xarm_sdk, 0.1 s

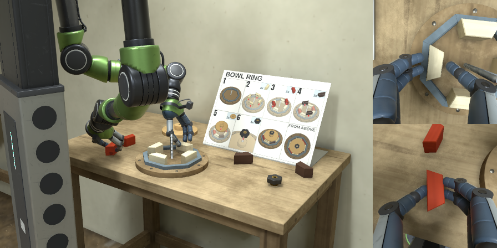R 184 146 41, 54 40 -74, 64 -77 4, 21, tips 0 -19 144, 12 20 146, -12 19 146. L 388 1 64, 17 -30 -94, -93 -37 -4, 36, tips 0 27 145, 12 -26 146, -12 -26 146. Base. Camera -436 -1231 600, 54 79 -31, 83 -56 0
right.set_servo_cartesian([184.5, 145.5, 40.8, 176.6, -41.8, 41.8])
right.set_gripper_position(143)
right.move_thumb(0.0, -18.5, 144.3)
right.move_index(11.5, 20.4, 145.9)
right.move_middle(-11.5, 19.4, 146.1)
left.set_servo_cartesian([387.9, 0.8, 64.0, -177.4, -20.1, -69.0])
left.set_gripper_position(243)
left.move_thumb(0.0, 27.1, 145.2)
left.move_index(11.5, -25.9, 146.1)
left.move_middle(-11.5, -26.0, 146.1)
base.move(0.0, 0.0, 0.0)

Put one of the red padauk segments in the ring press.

right.set_servo_cartesian([193.1, 128.8, 75.3, 176.3, -41.8, 45.8])
right.set_gripper_position(42)
right.move_thumb(0.0, -8.6, 141.2)
right.move_index(11.5, 11.0, 143.0)
right.move_middle(-11.5, 11.0, 143.7)
left.set_servo_cartesian([390.5, 14.3, 101.4, -175.4, -22.6, -67.4])
left.move_thumb(0.0, 27.1, 145.1)
left.move_index(11.5, -25.3, 146.1)
left.move_middle(-11.5, -26.1, 146.1)
base.move(0.0, 0.1, 0.0)
